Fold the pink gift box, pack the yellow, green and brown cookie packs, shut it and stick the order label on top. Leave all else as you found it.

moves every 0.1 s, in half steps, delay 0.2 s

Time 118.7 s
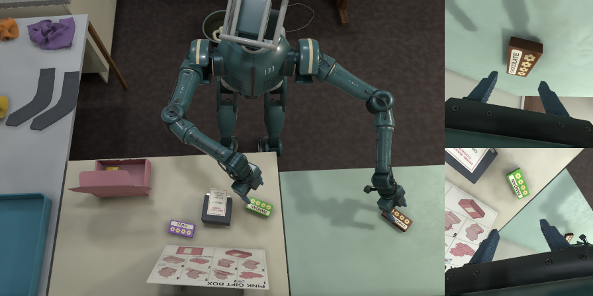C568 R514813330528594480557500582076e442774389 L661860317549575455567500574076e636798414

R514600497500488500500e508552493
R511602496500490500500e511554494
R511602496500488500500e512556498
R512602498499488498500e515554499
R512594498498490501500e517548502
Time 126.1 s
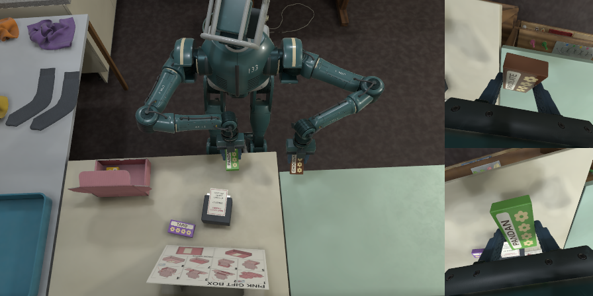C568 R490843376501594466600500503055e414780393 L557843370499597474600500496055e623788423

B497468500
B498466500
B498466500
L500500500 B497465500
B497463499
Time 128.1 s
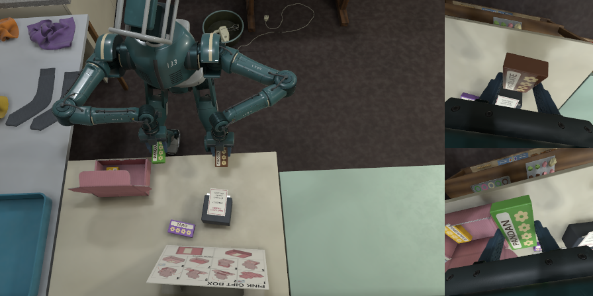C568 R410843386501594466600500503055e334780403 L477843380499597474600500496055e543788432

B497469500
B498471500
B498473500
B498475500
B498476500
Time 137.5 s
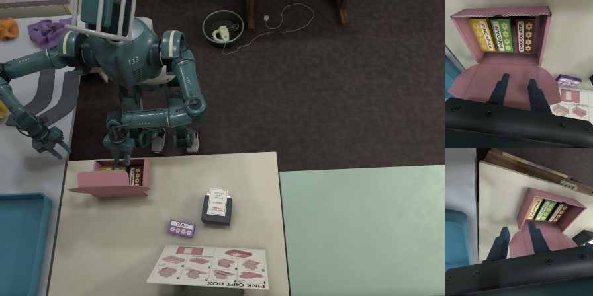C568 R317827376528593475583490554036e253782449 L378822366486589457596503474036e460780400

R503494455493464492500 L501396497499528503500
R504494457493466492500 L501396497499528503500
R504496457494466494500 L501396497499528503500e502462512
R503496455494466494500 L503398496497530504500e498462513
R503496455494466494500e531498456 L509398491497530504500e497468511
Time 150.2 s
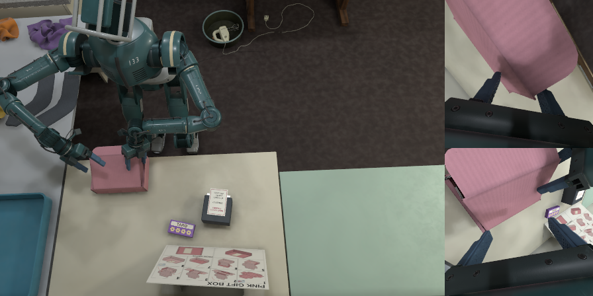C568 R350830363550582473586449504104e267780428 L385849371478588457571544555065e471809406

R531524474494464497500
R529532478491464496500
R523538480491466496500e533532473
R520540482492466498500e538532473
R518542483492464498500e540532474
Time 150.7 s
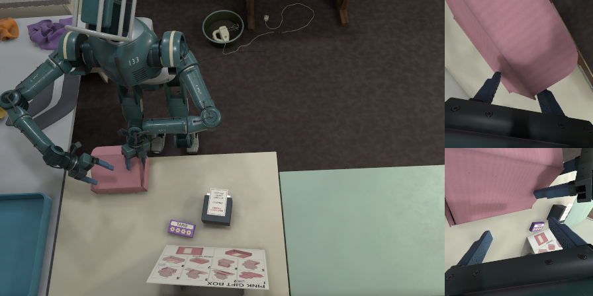C568 R360835355561579489575447539104e276788418 L385849371478588457571544555065e471809406

R517540486492466498500
R511526492495480498500
hold
R499500498500500500500
hold
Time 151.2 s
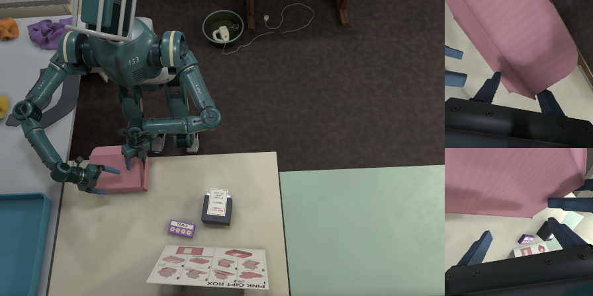C568 R365845351565576503558448562104e286796412 L385849371478588458571544555065e471809406

R500500500
R499504503
R498524508500502500500
R497546515500504500500
R497548515
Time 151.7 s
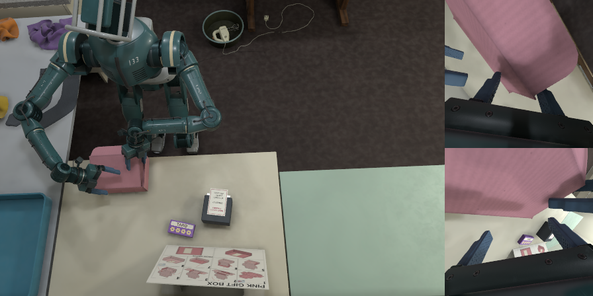C568 R365845351565576503558448562104e286796412 L385849371478588457571544555065e471809406

R497536511
R500522509
R501510506
R500506504
hold
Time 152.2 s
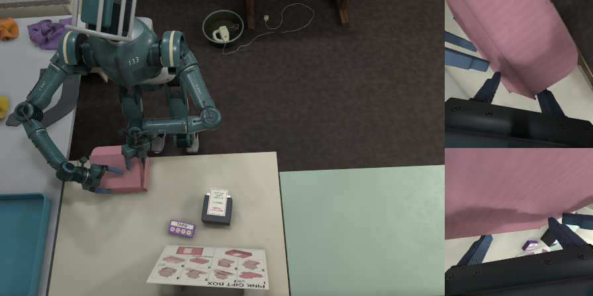C568 R365855355565576502559448562104e284801414 L385849371478588458571544555065e471809406

hold
hold
L507484508500500500516
L513466516
L514450522500500500500
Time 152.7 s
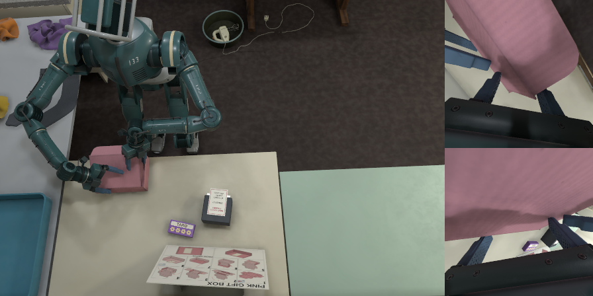C568 R365855355565576501559448562104e283802414 L385849371478588458571544555065e471809406

L512442526501502497486e510464497
L495440523499510489500e482456484
L475440521497518481500e461452474
L461446524497524479500
L455452527497524477500
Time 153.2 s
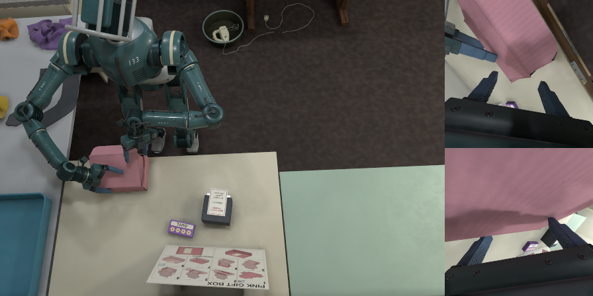C568 R365855355565576502559448561104e283802414 L387835377480588458574542552071e472801405

L448466530495524478500
L441484534495524478500
L439502535497524477500
L441516534497524477500e420466491
L450532529496524480500e435464497
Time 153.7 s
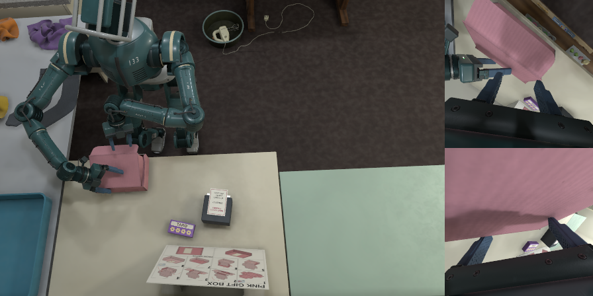C568 R365855355565576502559448561104e283802414 L374825385489590458591526532060e453790398

L457546526496524480500e438484499
L464558522497524477500
L468556517496522480500
L483536511498514488500
L496512505
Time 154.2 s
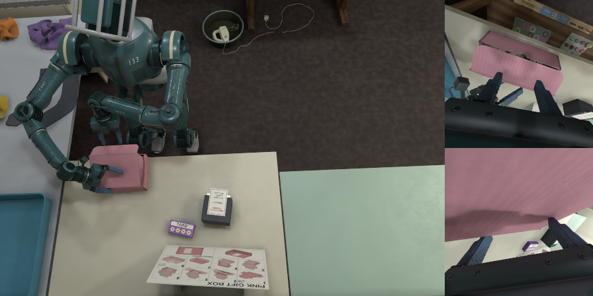C568 R365855355565576502559448561104e283802414 L360835393499590456599505509060e433785397

L500500500
hold
hold
hold
L501524486500498500500
L500544470
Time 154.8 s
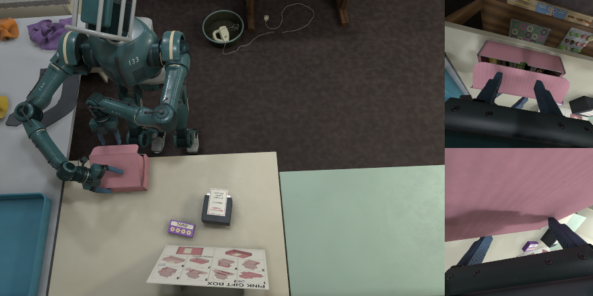C568 R365855355565576502559448561104e283802414 L358839395502589455600500503060e429787397

L500540470500498500500
L500526475
L502518474
L502514474
L503508471
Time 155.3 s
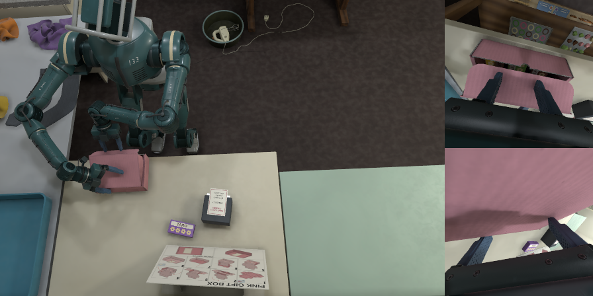C568 R365855355565576502559448561104e283802414 L358847389502589455600500504060e430791397

R500502500 L503506471
R501510502 L501512486e500500500
R501520502 L501522502e500502500
R499524503 L500522509
R499524503 L500518512
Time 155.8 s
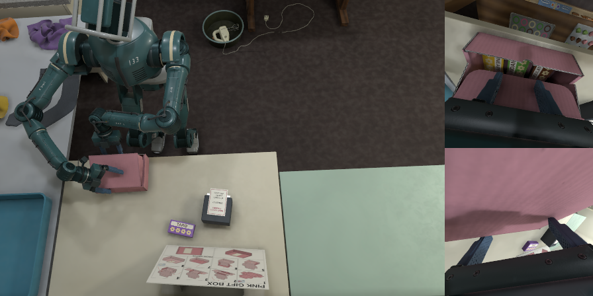C568 R365855355565576502559448561104e283802414 L358850384502589455600500504060e431792397

R499522503 L498516513
R499520503 L499514510
R499518503 L500508504
hold
L499500498
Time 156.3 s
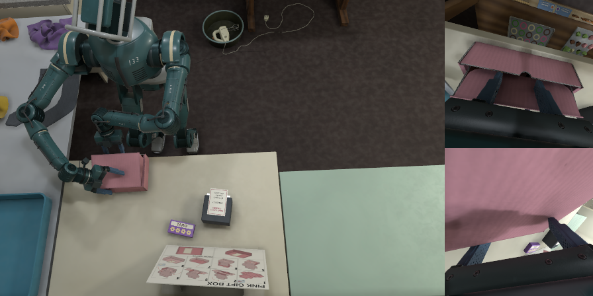C568 R365859355566576502559447561104e284804414 L358855387502589455600500504060e430795397

hold
L500498500
R499514503 L500496512
R499518503 L498490526
R499522503 L497476545
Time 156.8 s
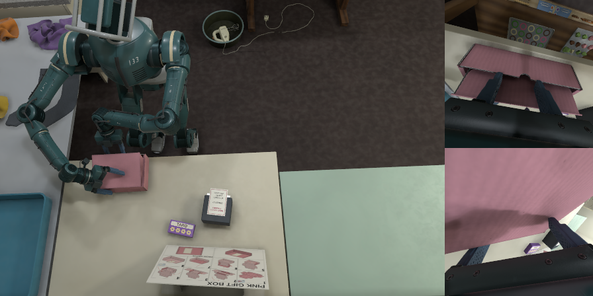C568 R365860355566576502559448562105e284804414 L358856388502589455600500504060e430795397

R501526502 L496466555
R500528500e505502497 L498476538
R500530500e505502497
R498534501e505508497 L500500500
R498538501e503510501
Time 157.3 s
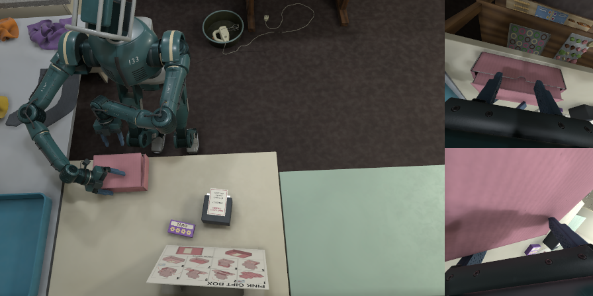C568 R365862355567575502558446561106e285805414 L358850398502589454600500504060e427793397

Re503510501
R498536501497502511500
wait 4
L500502496
L502502495
hold
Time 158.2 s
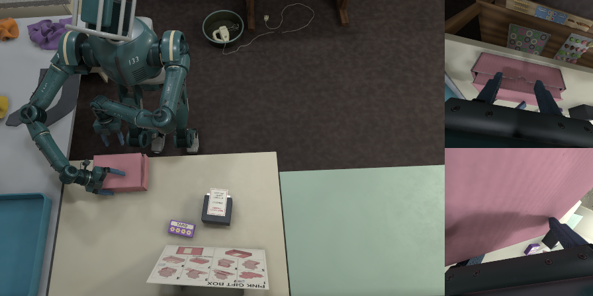C568 R365862355568573503557444561106e285807414 L358850398502589454600500504060e427793397

hold
hold
R498516501
R498498501
R500484500 L499500498
R500474500
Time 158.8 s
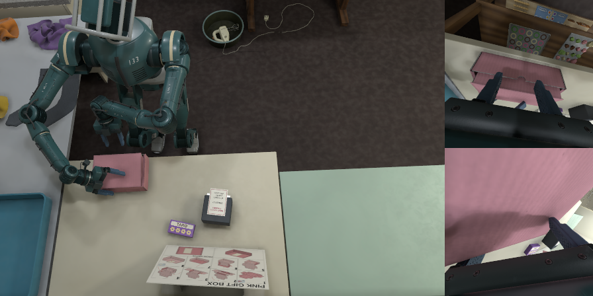C568 R365862355568573503557445561106e285806414 L358850398502589454600500504060e428793397

R499468498
R499472498
R499484498
hold
R500500500
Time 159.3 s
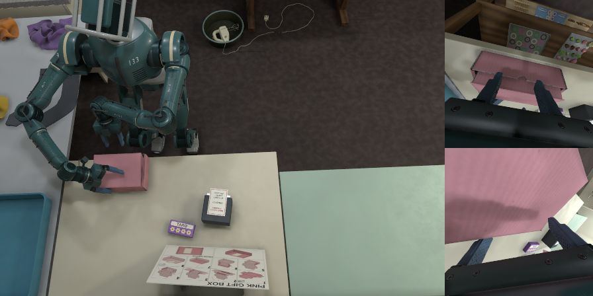C568 R365856355565576502560448561104e283802414 L358850398502589455600500504060e427793397

hold
L500504496
R501500502500498500500 L504522473
R499500503 L505538450
L503528451e515508499
L501506465e512492498
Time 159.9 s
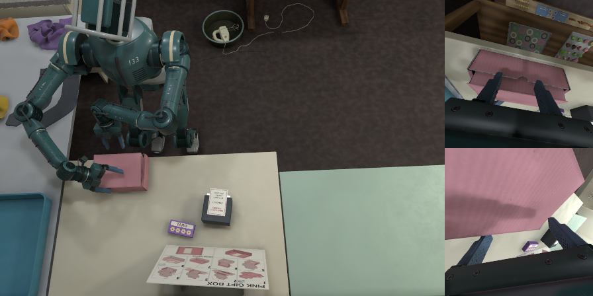C568 R365855356564577502559448562104e283801414 L358853394502589455600499504060e428794397

Re503494496 L500486479
R501500502503500501500 L501474486500500500500
R501498502512500500500 L501466490
R501498497521500500500 L501462490
R502498495525500500500 L500458484
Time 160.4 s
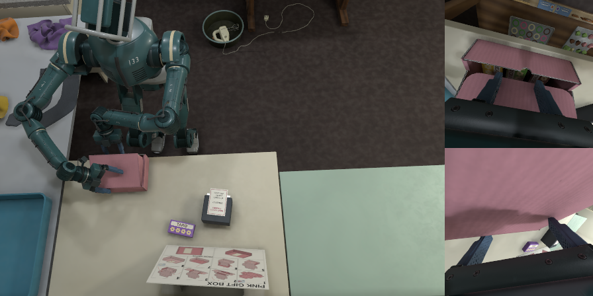C568 R365855355564577503560448561104e283800414 L358852386502589455600500503060e431793397

R502498495528500501500 L501460481
R502498495526500502500 L502462478
R502500495523500501500 L502464478
R501500497 L502466478
R500502500504500500500 L501466481
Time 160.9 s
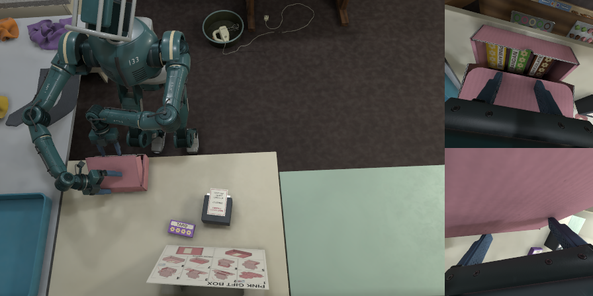C568 R365854354563575520560436548104e293801409 L358841382502589455600500503060e432788397

L499460507
L499456539
L497466570e484476504
L497478582e480480504
L497490554
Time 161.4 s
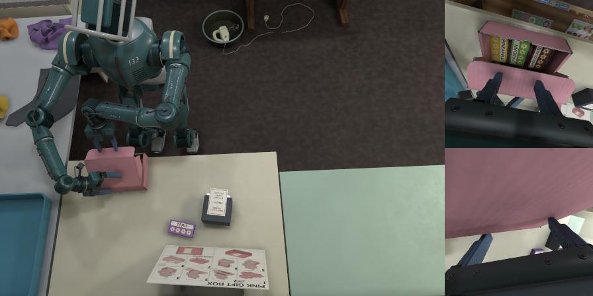C568 R365854353564573523560434545104e296802408 L358831386502589455600500504060e432783397

L499498519500500500500
hold
hold
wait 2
L500500500
L499500503
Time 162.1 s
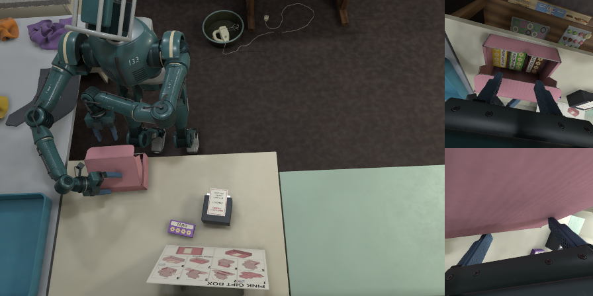C568 R365854353564574523560434545104e296802408 L358829396502589455600500503060e429780398

hold
hold
hold
L492508507501514493540
L484516513499526485540
L481520515498530480540
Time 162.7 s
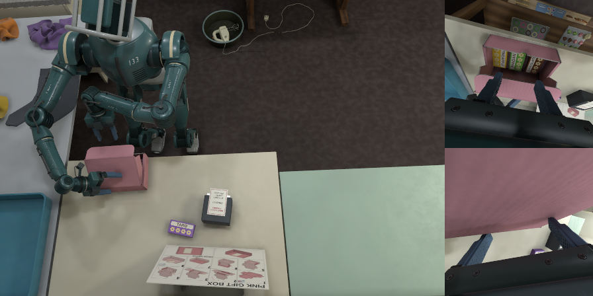C568 R365854353564574523560434545104e296802408 L358829396502589455600499502060e429780398

L481520515498532480500
L481520515498532480500
L481520515499532482500
L483522514499532482500
L482522512499532482500
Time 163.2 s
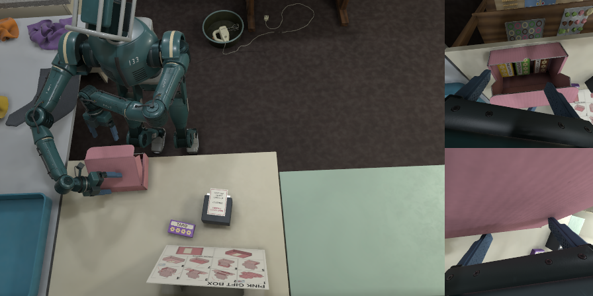C568 R365854353564574523560434545104e296802408 L353835400504588452594481473104e421780399

L482522510498530480500
L483524507498530480500
L484526504499532482500
L484526504499532482500
L485528501499530482500e475500509
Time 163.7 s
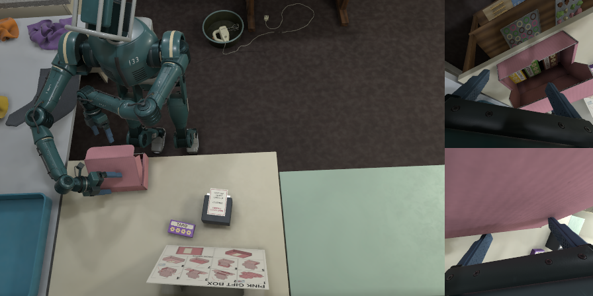C568 R365854353564574523560434545104e296802408 L348841403505586450577465447104e414781401

L486528499499530482500e481496508
L488528495498532480500
L489528492498532480500
L489526492499532482500
L489526492499530482500
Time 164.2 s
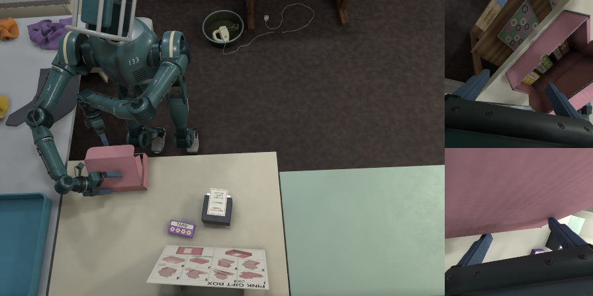C568 R365854353564574523560434545104e296802408 L344849403505585447550452428104e408781403

L489528492498530480500
L489528492499532482500
L489528492499532482500e496524500
L491530491499528482500e503544496
Re500492500 L496534480500518488500e505552493
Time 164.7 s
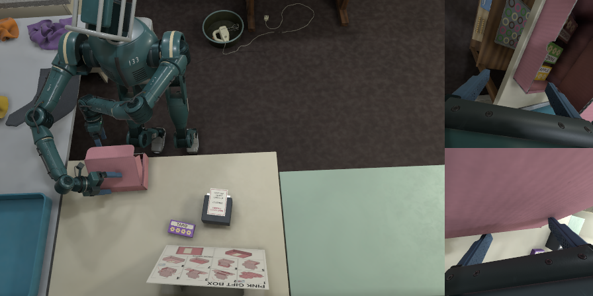C568 R365854353564574523560434545104e296802408 L341857400504583445517445418104e405783405

L501540468e511540494
L503544464
L503544464e508538498
R500498500 L502548467e515550499
L504554473
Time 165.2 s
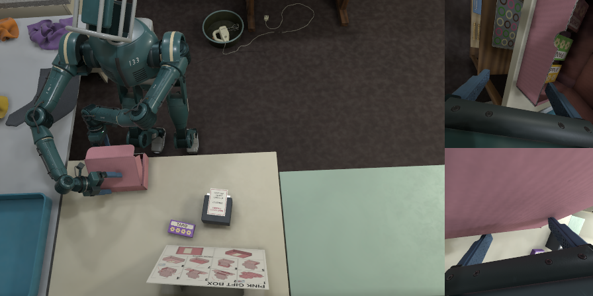C568 R365854353564574523560434545104e296802408 L340867393503583445504444417104e406794404

L500536484
hold
hold
hold
hold
hold
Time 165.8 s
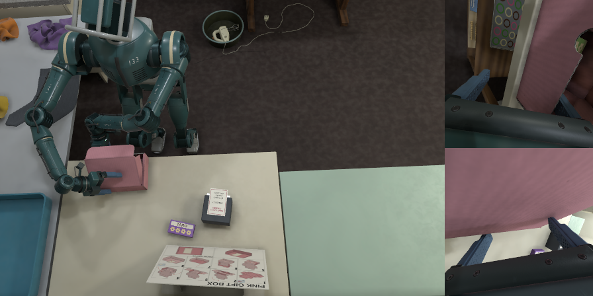C568 R365854353564574523560434545104e296801408 L340876388503583444505444417104e407803404

hold
L500502500
L502502499
L504502500
L507502501
L510502501
L512502500
L513502500
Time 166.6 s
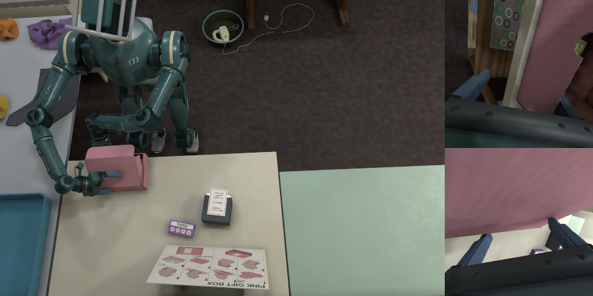C568 R365854353564574523560434545104e296801408 L341876388503583445505444417104e408803404

L510504501
L504502500
hold
hold
L500472512
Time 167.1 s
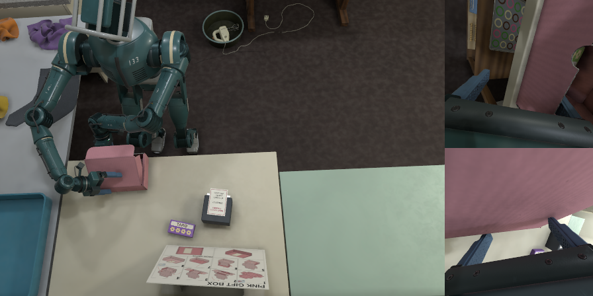C568 R365854354564574523560434545104e296801408 L343877389503583444504444417104e410803403

L499444523
L497440531
L496452534
L497458536
L498460533498498501460
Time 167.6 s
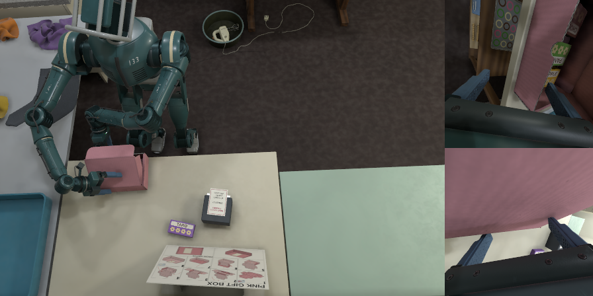C568 R365854353564574523560434545104e296801408 L343866394503583444505444417104e410798402

L502468524499486507460
L507476512501474515460
L509482504502468520500e511502496
L509482504502468520500e510502497
L508482507501468518500e510504497
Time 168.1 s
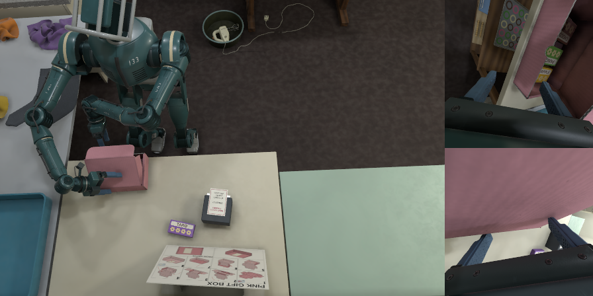C568 R365854353564574523560434545104e296801408 L344857400504584445520446418077e410796402

L510482506501468518500e505502497
L509482504501468518500e511506496
L509480504502468520500e510506497
L510480501502468520500e511496496
L512482500501468518500e507480496
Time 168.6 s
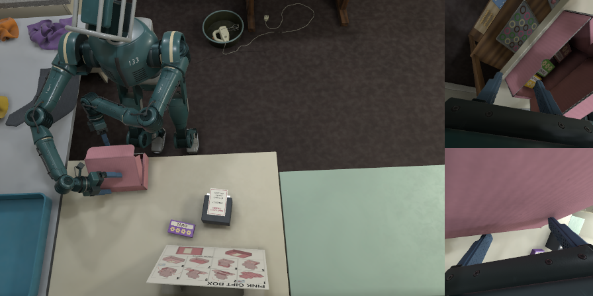C568 R365853353564574523560434545104e296801408 L346852402505585448553453429060e412797401

L511482499501468518500e513482495
R500500500 L512484498501468518500e511484496
L513484495501468518500e515474494
L513484495501468518500e517484493
L512482493500468521500e519490494
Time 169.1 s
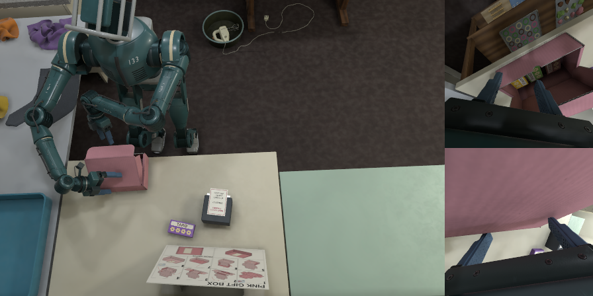C568 R365854353564574523560434545104e296801408 L350847402506587450580466450060e416793400

Re500500500 L513486491500468521500e520478496
L513486491501468518500e520478496
L515486490502468517500
L513486491502470520500
L513486491501468518500
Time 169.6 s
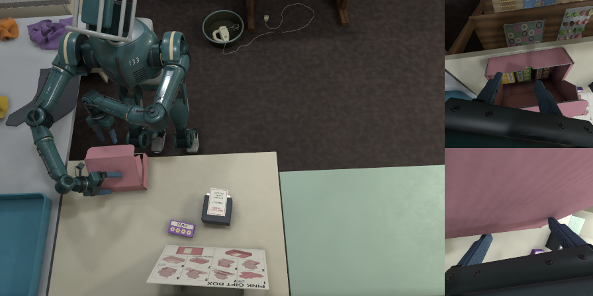C568 R365854353564574523560434545104e296802408 L353843399505588453596482477060e421788399

L514486488501468518500e517484498
L512488489501470518500e523476497
L509494495500482512500e515484499
hold
hold
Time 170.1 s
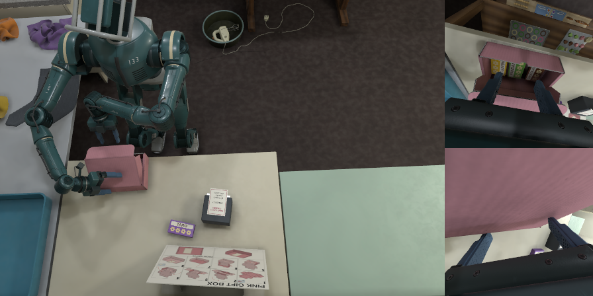C568 R365854353564574523560434545104e296801408 L357839396503589455600500506060e427786398

L499498498
hold
R498502505488498500500
R499504510477496499500
R498504513474496498500
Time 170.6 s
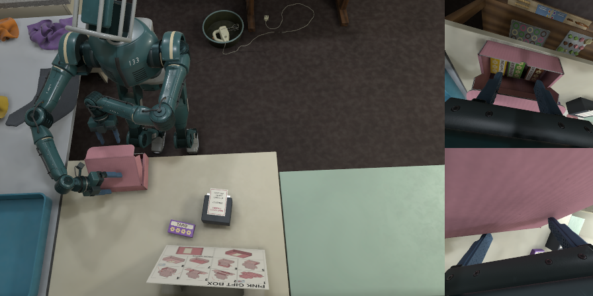C568 R365854353564574522560435546104e296802408 L357839396503589455600500506060e427785398

R499506510474498498500
R499506507477500499500
R501506506482500501500e477490512
R500506504489498501500
hold
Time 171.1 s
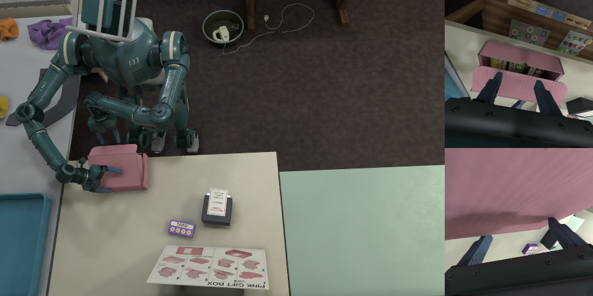C568 R364855356564576506558446561104e285801413 L357839396503589455600500506060e427785398

hold
R500500500500500500500
L499504498
L500526484
L504548470
L506544469
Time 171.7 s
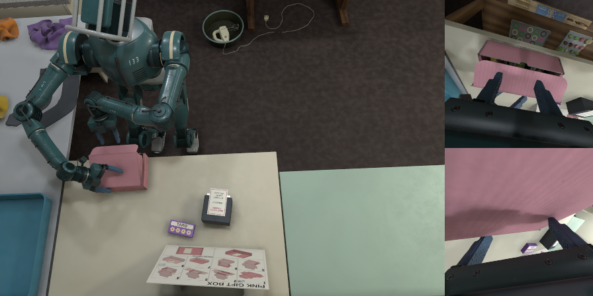C568 R364855356564576504558448563104e283800414 L357839396503589455600500506060e427785398

L502528474500502500500
L502518474
L504512473
L503508471
R501502502 L503506471
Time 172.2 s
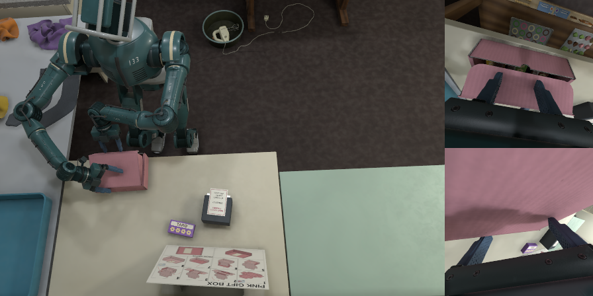C568 R364855356564577504558449563104e283800414 L357848389502589455600500505060e429790397

R501510502 L501512486
R501518502 L501520502
R499524503 L499522510
R499522503 L499518510
R499522503 L500516512
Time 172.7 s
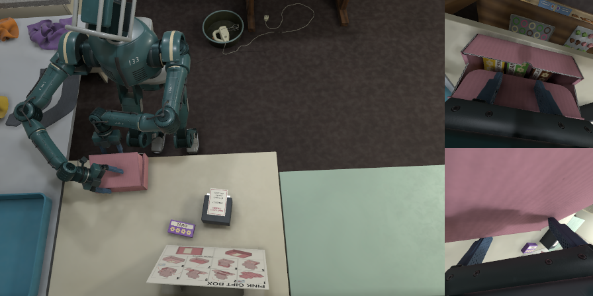C568 R365856356565576503558448563104e284801414 L358852385502589455600500505060e430792397

R499520503 L500514512
R501516502 L498508505
hold
hold
hold
